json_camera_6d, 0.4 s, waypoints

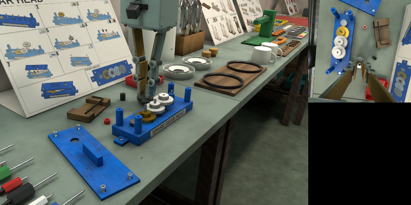R -21 -42 755, -4 91 42, -81 -28 51, 15. Base. Camera 331, 4 -91 -42
{"arm": {"position": [-0.021, -0.042, 0.755], "rotation": [-0.583, 0.319, -0.747, -0.811, -0.280, 0.514], "gripper": 0.015}, "base": [0.000, 0.000, 0.000]}

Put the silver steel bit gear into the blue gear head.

{"arm": {"position": [0.002, -0.082, 0.720], "rotation": [-0.583, 0.320, -0.747, -0.811, -0.276, 0.516], "gripper": 0.008}, "base": [0.000, 0.000, 0.000]}
